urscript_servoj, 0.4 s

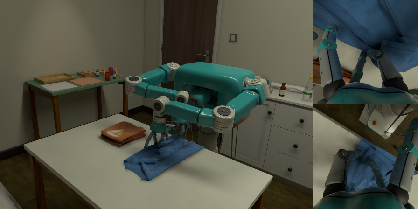R joints 83 26 -82 125 82 -90 40, 256 -55 39, -3 -10 -99, 23 97 -10, 24, tips 0 -19 123, 95 0 110, 0 19 123, -92 0 112. L joints 78 15 -64 80 -105 91 163, 449 -35 54, -1 -10 -100, 6 99 -10, 0, tips 0 8 126, 75 0 122, 0 -5 127, -75 0 122. Torso joints 374. Base. Camera 1294 719 655, -70 -63 -33, -68 73 3
servoj([1.4489, 0.4458, -1.4388, 2.1822, 1.4254, -1.5647, 0.6903]) # right
rq_move(207) # right
set_thumb([0.000, -0.019, 0.123]) # right
set_index([0.095, 0.000, 0.110]) # right
set_middle([0.000, 0.019, 0.123]) # right
set_ring([-0.092, 0.000, 0.112]) # right
servoj([1.3535, 0.2619, -1.1118, 1.3959, -1.8369, 1.5816, 2.8451]) # left
rq_move(255) # left
set_thumb([0.000, 0.008, 0.126]) # left
set_index([0.075, 0.000, 0.122]) # left
set_middle([0.000, -0.005, 0.127]) # left
set_ring([-0.075, 0.000, 0.122]) # left
set_torso([0.374])
set_base([0.000, 0.000, 0.0000])

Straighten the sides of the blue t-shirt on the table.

servoj([1.4586, 0.3913, -1.4591, 2.1279, 1.4297, -1.5737, 0.6184]) # right
rq_move(220) # right
set_thumb([0.000, -0.018, 0.123]) # right
set_index([0.096, 0.000, 0.109]) # right
set_middle([0.000, 0.017, 0.123]) # right
set_ring([-0.096, 0.000, 0.108]) # right
rq_move(254) # left
set_thumb([0.000, -0.012, 0.113]) # left
set_middle([0.000, 0.024, 0.110]) # left
